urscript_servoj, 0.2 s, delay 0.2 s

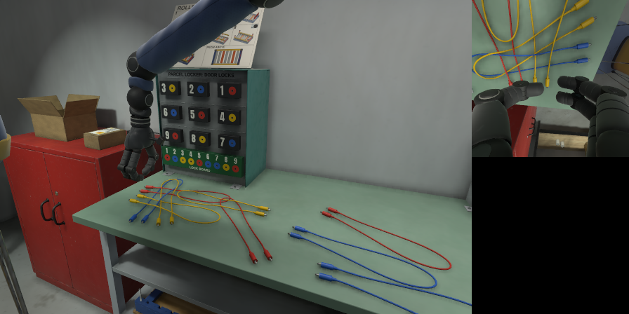R joints 92 18 -118 112 -58 -7 -4, 606 41 112, -1 10 -99, -100 -8 1, 21, tips 0 -22 158, 15 21 160, -15 21 160. Torso joints 854. Base. Camera -42 -608 464, 86 40 -31, 42 -91 1
servoj([1.6072, 0.3097, -2.0569, 1.9482, -1.0123, -0.1299, -0.0632])
rq_move(220)
set_thumb([0.000, -0.022, 0.158])
set_index([0.015, 0.021, 0.160])
set_middle([-0.015, 0.021, 0.160])
set_torso([0.854])
set_base([0.000, 0.000, 0.0000])

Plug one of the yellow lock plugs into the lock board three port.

servoj([1.5460, 0.3026, -2.0969, 1.8923, -0.9654, -0.1720, -0.1168])
set_thumb([0.000, -0.023, 0.158])
set_torso([0.852])
set_base([0.000, 0.000, -0.0002])
